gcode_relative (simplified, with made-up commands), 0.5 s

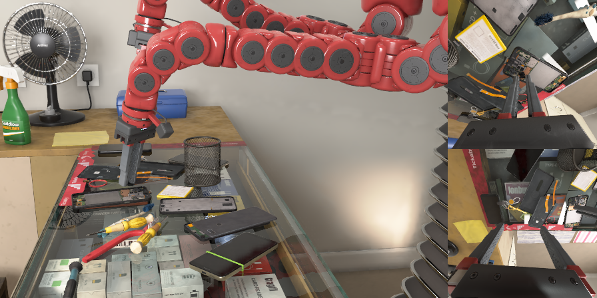R 732 -216 978, 21 -2 -98, 9 100 0, 80. L 754 6 818, 19 -19 -96, 69 73 0, 13. Camera 692 1067 1183, -13 -95 -27, -99 13 0

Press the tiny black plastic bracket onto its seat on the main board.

T1 G91 G1 X-0.1 Y-0.2 Z0.0
T2 G91 G1 X3.1 Y-4.8 Z0.5 A0.1 B-0.1 C2.9 S8.6
